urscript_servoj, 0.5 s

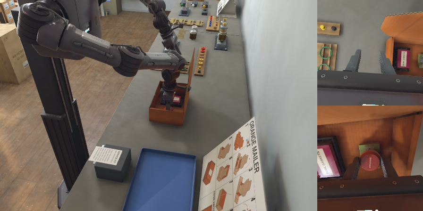R joints 63 -13 -99 46 -69 -17 148, 444 108 45, 0 0 -100, 0 -100 0, 47. L joints 75 94 -100 123 -38 -24 107, 439 385 207, 50 0 -87, 1 -100 0, 40. Torso joints 945. Base. Camera 600 -880 851, -16 77 -62, 98 22 1
servoj([1.0946, -0.2282, -1.7343, 0.7966, -1.2017, -0.2983, 2.5775]) # right
rq_move(147) # right
servoj([1.3005, 1.6485, -1.7374, 2.1383, -0.6690, -0.4102, 1.8637]) # left
rq_move(162) # left
set_torso([0.945])
set_base([0.000, 0.000, 0.0000])

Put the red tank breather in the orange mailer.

servoj([1.0735, -0.2487, -1.7536, 0.7395, -1.1701, -0.2829, 2.5454]) # right
rq_move(112) # right
servoj([1.2993, 1.6485, -1.7388, 2.1363, -0.6657, -0.4085, 1.8612]) # left
set_base([0.000, 0.000, -0.0004])
